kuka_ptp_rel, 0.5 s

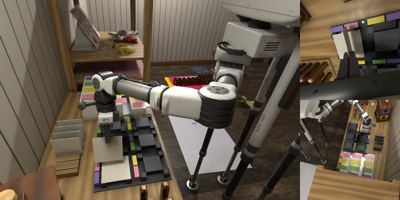R joints -57 98 95 104 -86 -92 -47, 744 102 157, 3 24 -97, 1 -97 -24, 1. Torso joints 662. Base. Camera 697 601 659, -18 -81 -55, -98 19 4

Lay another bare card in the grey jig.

PTP_REL {A1 -9.33, A2 3.94, A3 3.89, A4 22.28, A5 6.49, A6 -3.79, A7 -12.62}
GRIP(0.0)
SET_torso({t1 1.6})
